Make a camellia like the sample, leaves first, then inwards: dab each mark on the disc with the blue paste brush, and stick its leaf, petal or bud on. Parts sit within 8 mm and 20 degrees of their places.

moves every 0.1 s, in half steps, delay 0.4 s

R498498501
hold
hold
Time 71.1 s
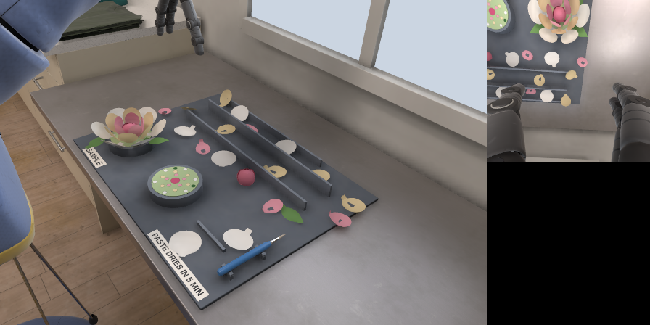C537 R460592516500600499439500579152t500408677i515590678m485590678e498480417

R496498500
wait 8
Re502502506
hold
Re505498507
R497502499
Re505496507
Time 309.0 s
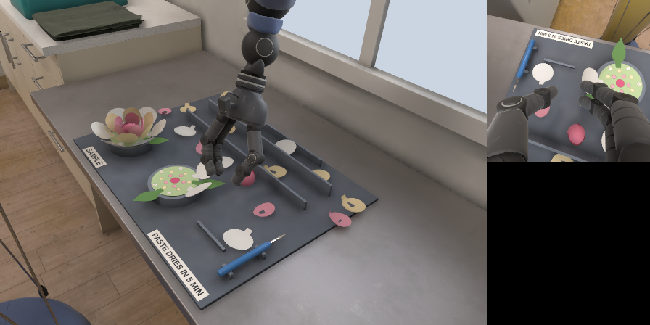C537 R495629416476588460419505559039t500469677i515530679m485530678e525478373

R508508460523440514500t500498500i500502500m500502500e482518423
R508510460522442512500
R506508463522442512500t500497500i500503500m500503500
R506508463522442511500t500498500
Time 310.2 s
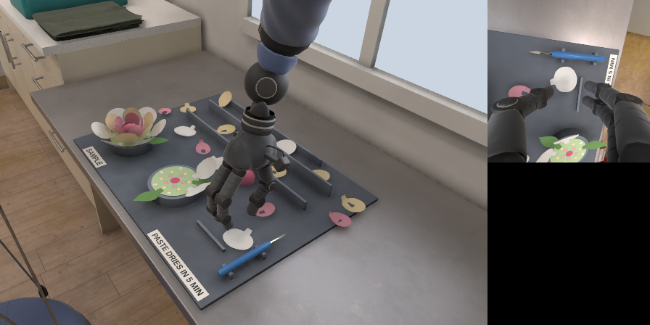C537 R501637393484597481427475436051t500462677i515536679m485536679e516480330

hold
R498498501500500500500
hold
hold
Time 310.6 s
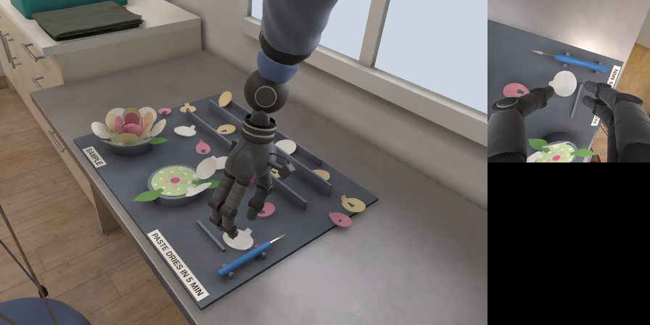C537 R502639391485597483435477427052t500462677i515536679m485536679e515480327

hold
R496506500
R494516500502502499500
R494524500
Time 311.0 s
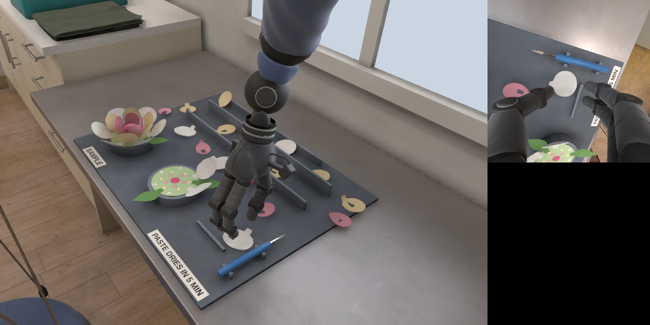C537 R502639391485597482436477427052t500462677i515536679m485536679e515480328

R496528500
R497522499
R498512501
R498506501
R498504501t500501499i500498499m500499499
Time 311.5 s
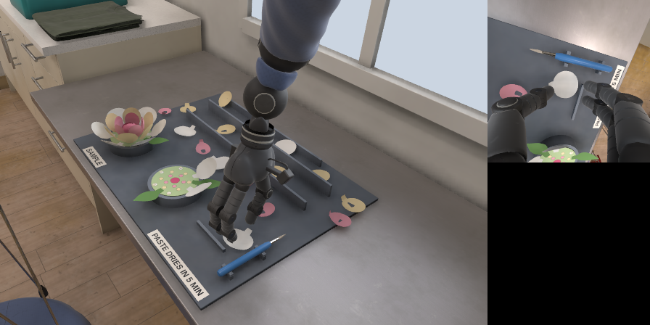C537 R501642391485597483435477427052t500462677i515536679m485536679e516481329

R501502502t500502500
R502500504t500505500i500495500m500495500
R502500506i500496500
R502500506t500502500m500498500
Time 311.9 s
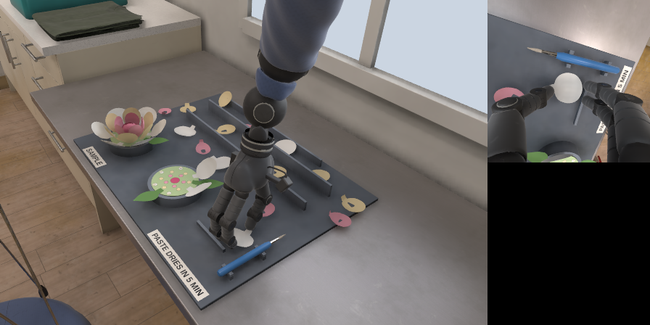C537 R501646392485597483435477427052t500462677i515536679m485536679e517483332

R502500506503500497500t500505499i500495499m500496499
R502500504506500493500t500504499i500495499m500496499
R500496500510500492500
R497490499511500491500t500503500i500497500m500497500
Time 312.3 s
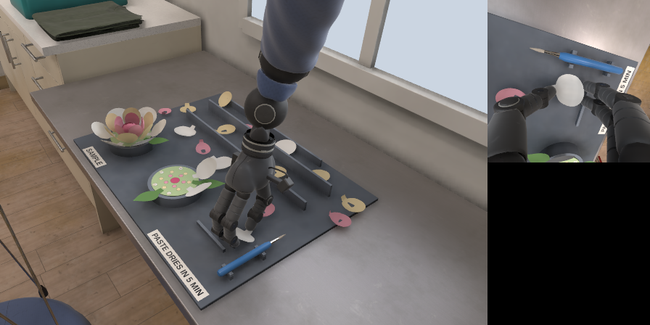C537 R502647392485597483435478427043t500466676i515532678m485533678e517483333

R498484501509500490500m500497500
R498482501508500493500t500504501i500497501m500495501
R499482503510500492500i500497501m500491501
R498484501510500492500t500506501i500492501m500493501
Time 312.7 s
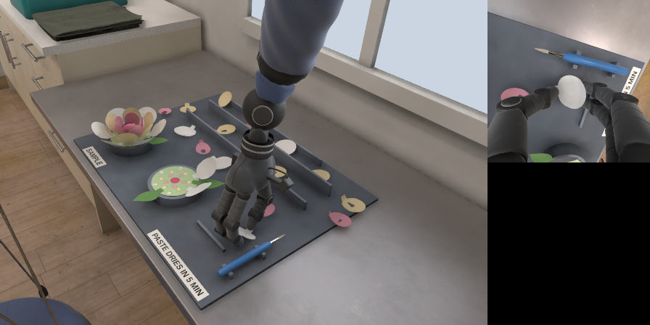C537 R503648393488598487434483426034t500471675i515527677m485529677e516483330

R498484501508500493500i500495500m500495500
R501486502506500493500t500508500i500494500m500494500
R502486504505500496500t500505500i500494500m500494500
R502488504t500505500i500494500m500494500
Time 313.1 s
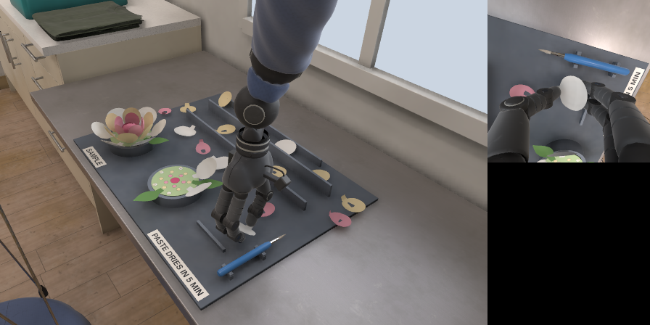C537 R503645394494600493434490426028t500474676i515525678m485525678e513481323

R500490504t500505500i500494500m500494500
R499492503t500505500i500494500m500494500
Rt500505500i500494500m500494500
Rt500505500i500494500
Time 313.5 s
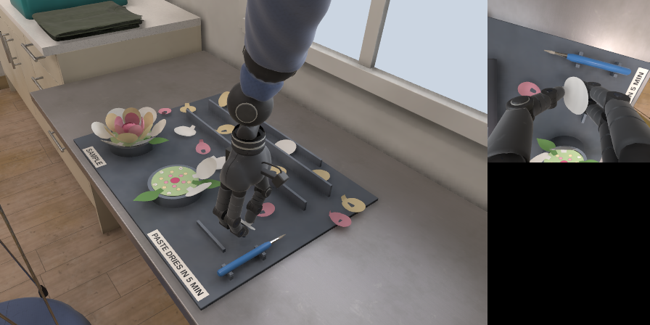C537 R504643394499600498434498425014t500481677i515519678m485517678e511479318

R497496499t500502499i500497499m500498499
R497492499t500504498i500496498m500496498
R497488499
R497484499t500506498i500496498m500495498
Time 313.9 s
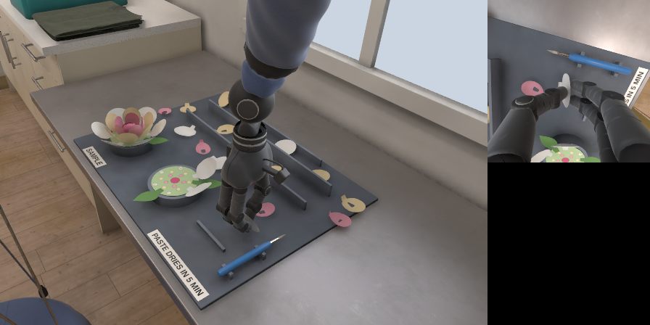C537 R504641395499600499434498425000t500488677i515511679m485509679e511479318

R497478499
R497472499i500497499
R498466501
R498464501
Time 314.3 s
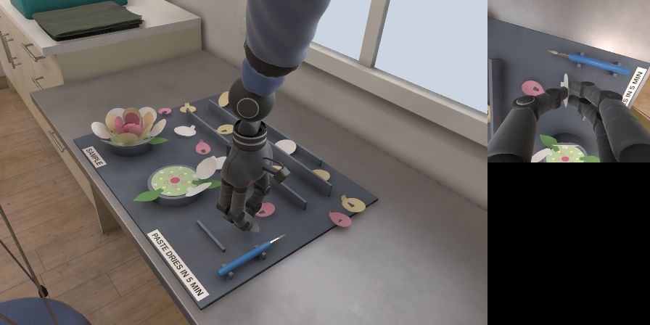C537 R504640395499600499434498425000t500489677i515508678m485508678e511479317

R497476499
hold
R498496501
hold
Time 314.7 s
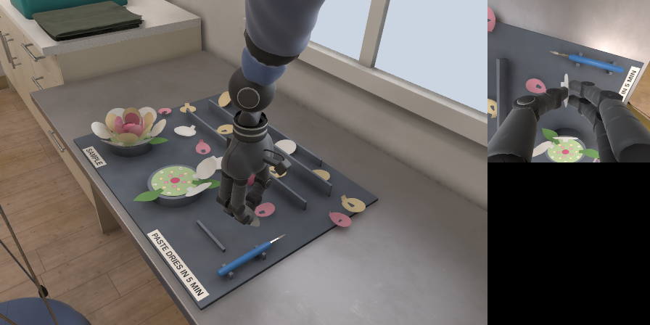C537 R504635395499600499434498425000t500489677i515509678m485508678e509477314

R494494500
R477478503508494499500
R460462508519486494500
R435460511530478490500
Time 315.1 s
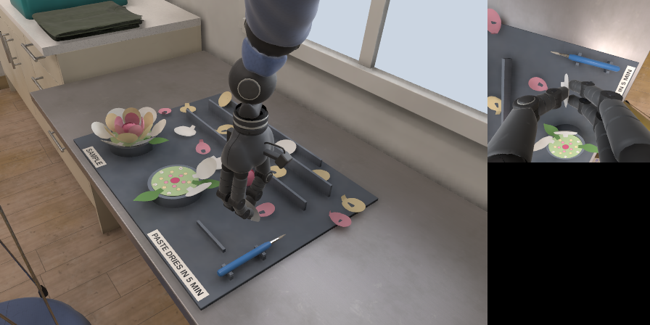C537 R504632395499600499434498425000t500489677i515509678m485508678e508476312

R417470514538474487500
R418482516538472487500
R427492517535474486500e454484439
R435498516533478486500e471486460
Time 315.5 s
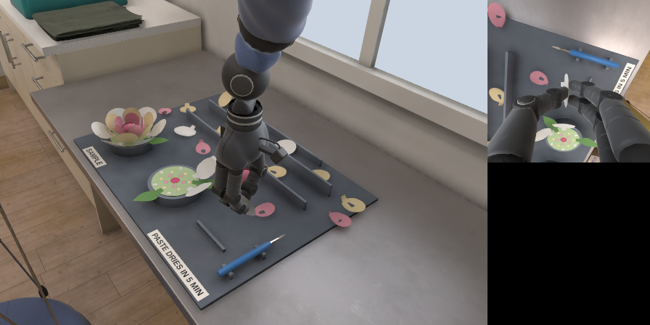C537 R501629396500600505437504422000t500489677i515509678m485508678e505475306

R439502514531480485500e488484486
R444504510528482484500e507486506
R445508509526484485500e521500524
R450510510524486486500e530514537
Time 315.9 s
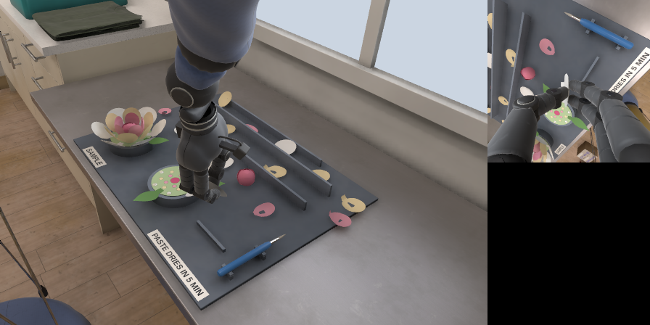C537 R485625400506595530455529416000t500489677i515509678m485508678e495471292

R452514509523486486500e537530549
R455518507520488485500e541542557
R460522508520490485500
R463526509517492489500
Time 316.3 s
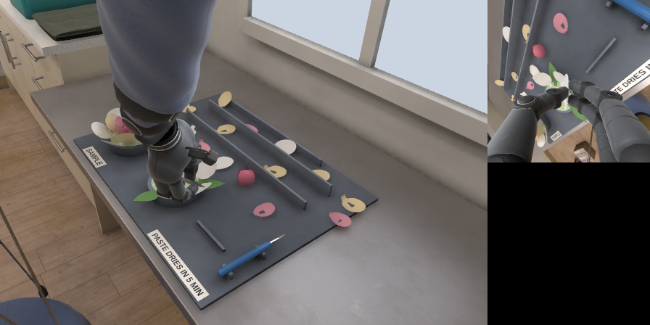C537 R473625403510587549470549419000t500489677i515509678m485508678e496469293

R468528507515492489500e524568553
R476530504510494492500e513560536
R479532502508496493500e507558527
R486524502e503542518
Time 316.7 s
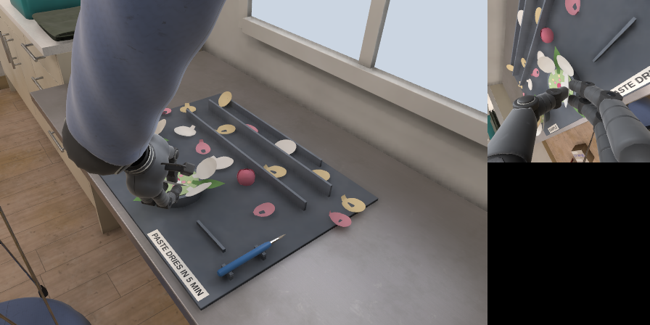C537 R465629405513577562482563425000t500489677i515509678m485508678e504477305

R494510500e499516503
hold
R497500499
hold
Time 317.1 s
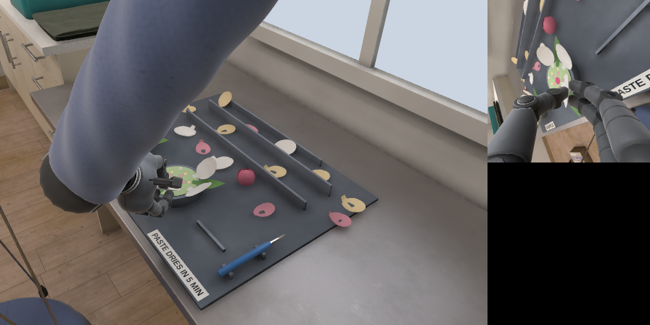C537 R460635407514572568489570429000t500489677i515509678m485508678e507489313

hold
hold
hold
R497504499502500499500
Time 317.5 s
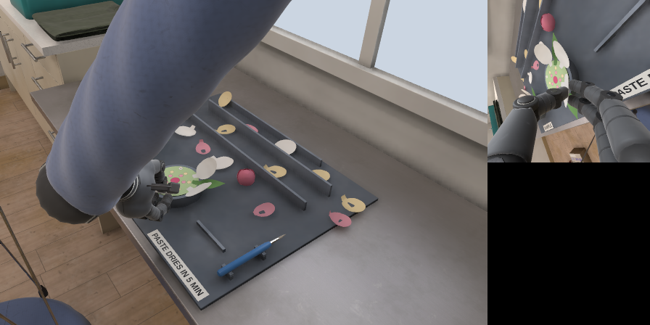C537 R459637407515571569490570430000t500489677i515509678m485508678e507492314

R496512502504500498500t500504498i500497499m500497499
R496514502e496518500
R496510502i500498499
R497504497m500498499
R498500501t500503499
hold
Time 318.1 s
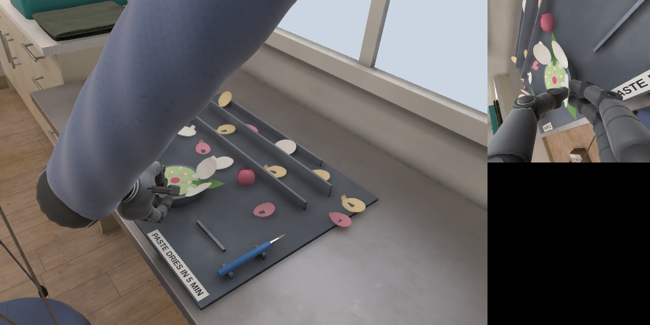C537 R460638407515570570490571430000t500489677i515509678m485508678e508494315

hold
hold
R497500499
hold
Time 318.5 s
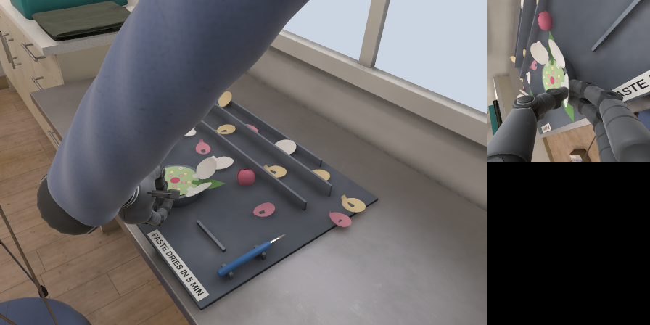C537 R459640407515570570490571431000t500489676i515509678m485509678e507496315

hold
hold
hold
hold
R498500501
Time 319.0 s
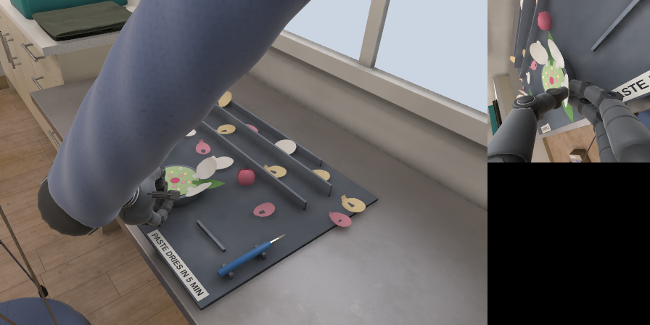C537 R459641407515570570490571431000t500489677i515509678m485509678e507496315

hold
R497498499
hold
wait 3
Rt500502499i500499500m500498500
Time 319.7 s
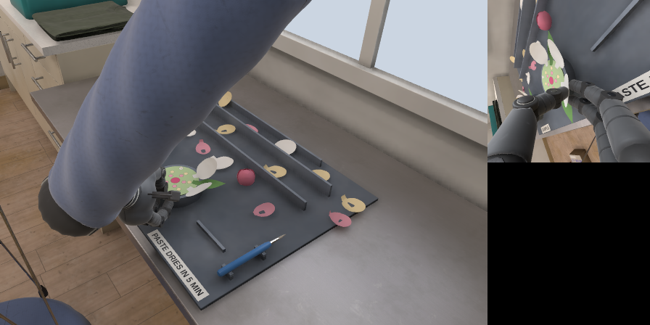C537 R460641407515570570490571431000t500489677i515509678m485508678e507496315

Rt500501500m500499500
Rt500499500i500501500m500501500
Rt500498500i500502500m500502500
Rt500496500i500504500m500504500
Rt500495500i500505500m500505500
Rt500495500i500506500m500506500
hold
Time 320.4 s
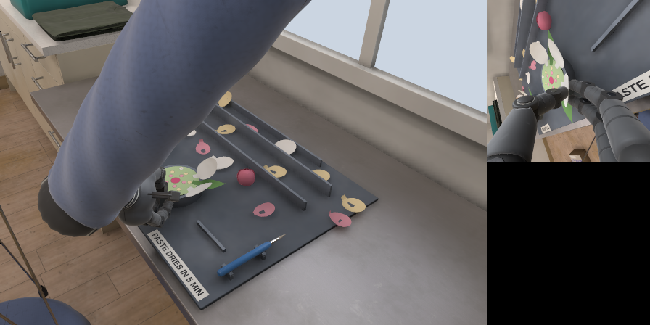C537 R459641407515570570490571431000t500488677i515510679m485509679e507496315

hold
hold
hold
Rm500500499
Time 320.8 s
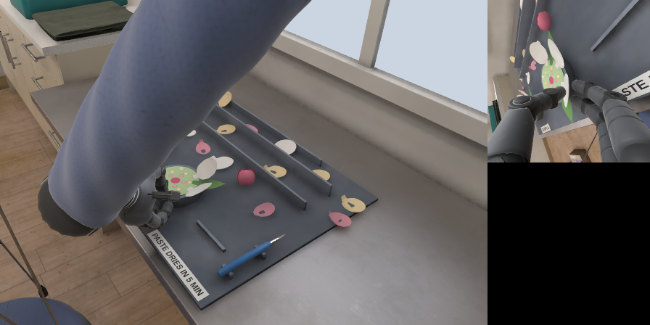C537 R459641407515570570490571431008t500483677i515514679m485514679e507496315

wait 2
R497492497t500498499i500502499m500503500
R496486495t500496499i500503499m500504500
R496480491t500496500i500503500m500504500
R495476487
R492466481
R495458483499500498500t500499500i500502500m500501500
R515454505493496494500m500501500
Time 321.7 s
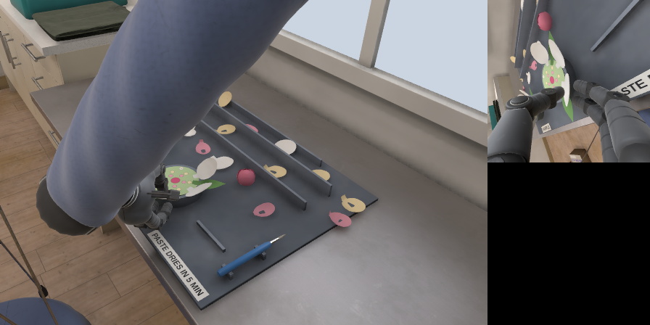C537 R459640406515570570490571431015t500480676i515518678m485518678e507495314

R535452533487492490500t500498500i500503500m500503500
R555462560482486488500t500498500m500502500
R569474573479484485500t500497500i500503500m500503500
R577484577476482484500t500497500
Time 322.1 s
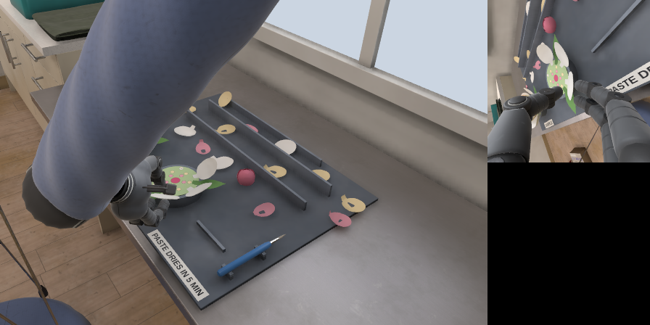C537 R459633403515570569490571430020t500478677i515520678m485521678e506489310

R575488577476482484500t500496500i500503500m500504500
R573494574476482484500m500503500
R573498574476482484500t500497500i500504500m500504500
R573500574475480486500i500503500m500502500
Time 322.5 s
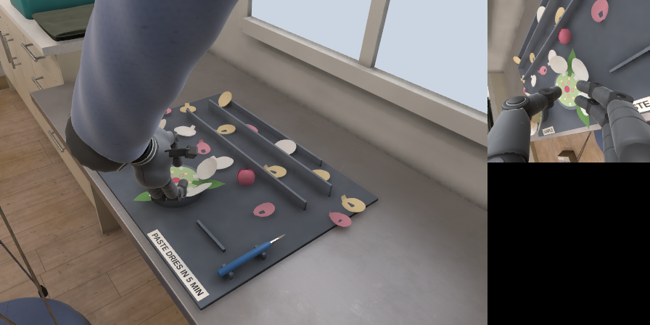C537 R470626414517576562503563422025t500476677i515523678m485523678e505478307

R575502577473480487500t500497500i500504500m500503500
R576506579473480487500e535536576
R578508580473480487500t500497500i500503500m500503500e536540589
R585512586471476486500e539544607
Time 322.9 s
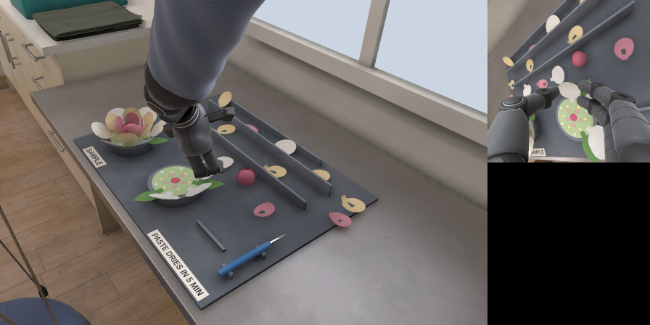C537 R486626430519584551520548414032t500472677i515526678m485527678e507479311

R584514589469476487500t500496500i500503500m500504500
R576520579469478489500m500503500
R573522578472480490500t500497500i500503500m500503500
R563526569475482493500m500502500
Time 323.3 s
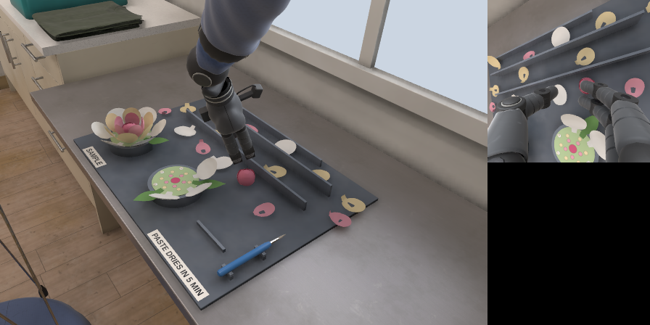C537 R499628442520589541534533412038t500469677i515530678m485529678e513486324

R553528556478484494500
R536530539485488495500
R521526526490492497500
R508518510495496498500
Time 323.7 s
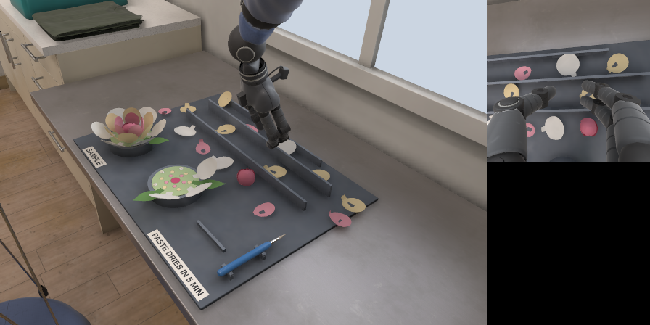C537 R520632463523594524553509416046t500465677i515533678m485533678e520495348

R501508502
hold
hold
hold
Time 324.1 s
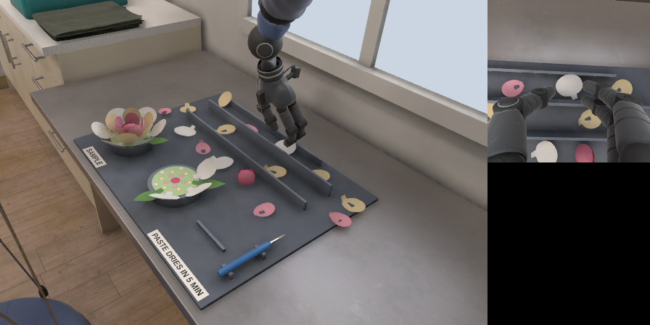C537 R529638472523596515561498420047t500464677i515534678m485534678e521501364

R497508497499494498500t500499500i500501500m500501500e500500506
R497520493497490497500
R500524494
R501522497499498498500
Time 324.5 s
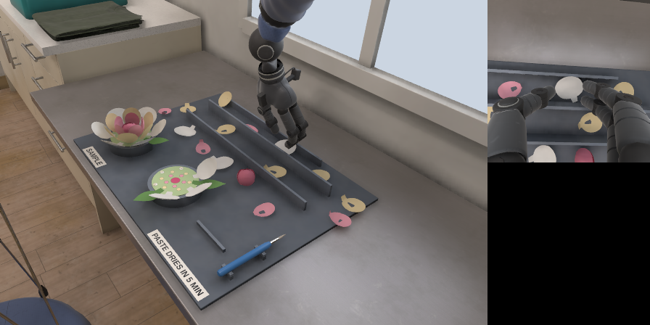C537 R530640472524596514561497421048t500464677i515534678m485534678e521502366

R499512498
hold
hold
hold
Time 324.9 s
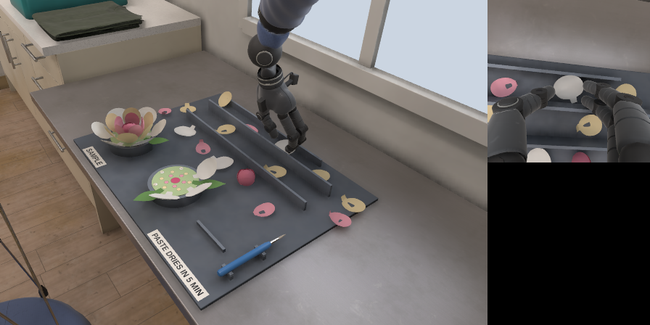C537 R530643472524596514564495424049t500464677i515535679m485535678e521502367

hold
R500500500
R502504499
R502504499
R500502500
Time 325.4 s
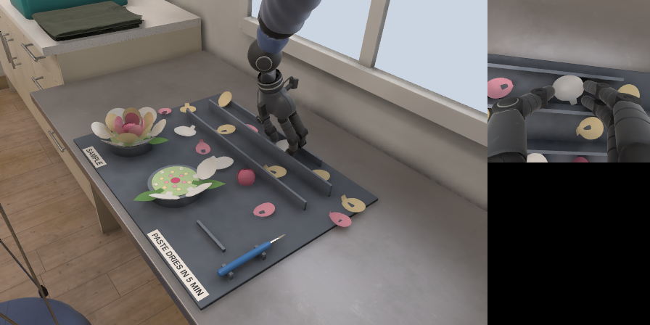C537 R530645472525596514564495424049t500463677i515535679m485535678e521503368

R498500501
hold
Rt500504500i500495500m500496500
Rt500505500i500494500m500495500
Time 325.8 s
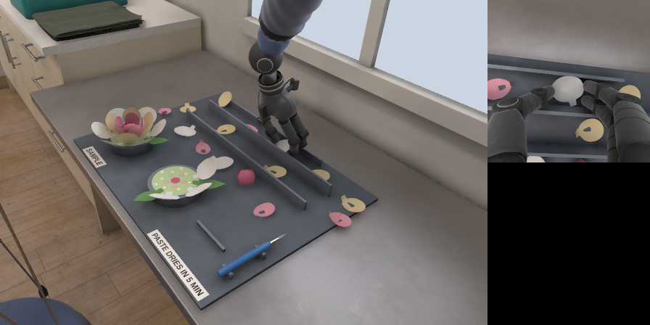C537 R531647472525596514564495424049t500463677i515535679m485535678e521504368

Rt500505500m500495500
Rt500501500i500499500m500495500
Rm500495500
Rt500503499i500496499m500499500
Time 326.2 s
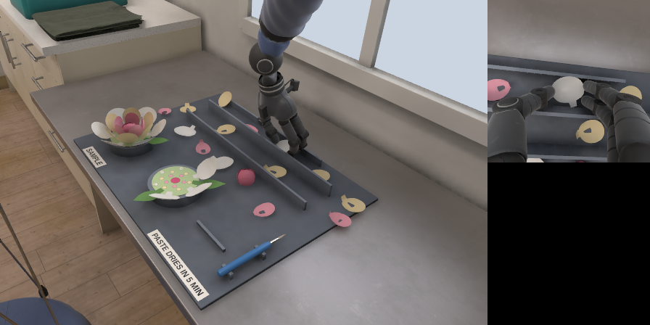C537 R531647472525596514564495424049t500463677i515535679m485535678e521504368

Rt500505499i500495499m500499500
R497496499m500500499
Rt500505499i500495499m500499499
R497494499
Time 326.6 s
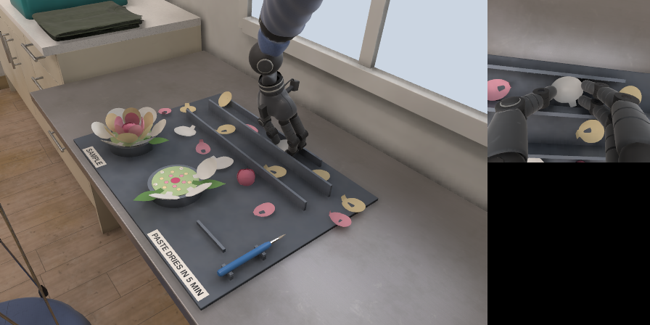C537 R531647472525596514564495424041t500467677i515532679m485529678e521504368

hold
R498494501
R498494501
R498494501
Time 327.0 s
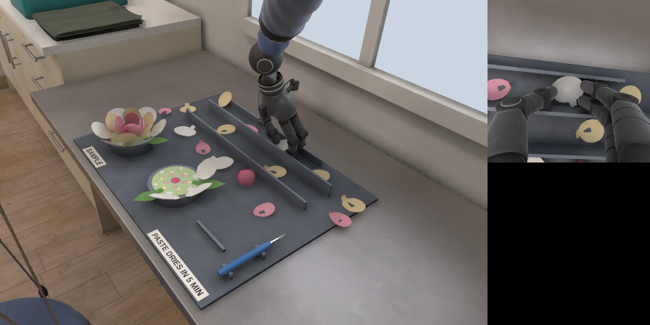C537 R531647472525596514564495424038t500468677i515529678m485529678e521504368

R497492499
R497490499
R497486499
R497478499
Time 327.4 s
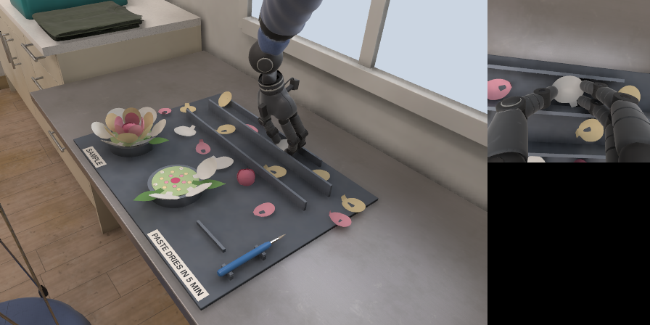C537 R531646472525596514564495424037t500469676i515529678m485528677e521504368

R497470499
R497460499
R498454501
R496452502
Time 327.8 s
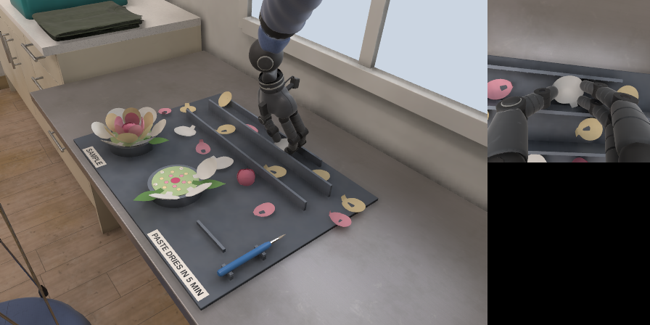C537 R531645472525596514564495424037t500469676i515529678m485528677e521503367

R498456501
R497472499
hold
hold
